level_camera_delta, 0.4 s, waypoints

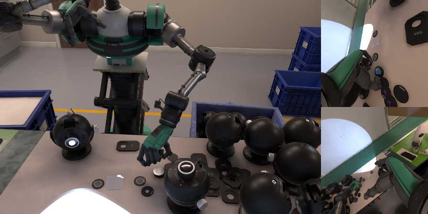R -239 242 832, 63 56 -53, -72 18 -66, 96, tips 15 -12 123, 21 106 124, 4 106 125, -13 107 122, -28 104 102. L -4 615 598, 17 96 -24, 84 -1 55, 30, tips 16 -16 107, 16 -78 107, 6 -44 74, -10 -41 66, -21 -39 60. Camera 652, 1 54 84, 100 -1 0

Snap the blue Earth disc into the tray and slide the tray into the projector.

R500500500 L510498486496494499499t500500500i500501500m500500500r500500500l500501499
